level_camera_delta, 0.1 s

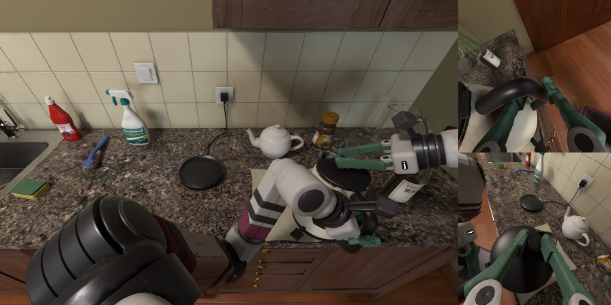R 269 311 332, -72 54 44, 55 4 84, 21. L 286 392 196, 79 61 -3, -11 9 -99, 25. Camera 595, 0 66 75, 100 0 0

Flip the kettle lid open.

R499497497502501500479 L497495499506500500476
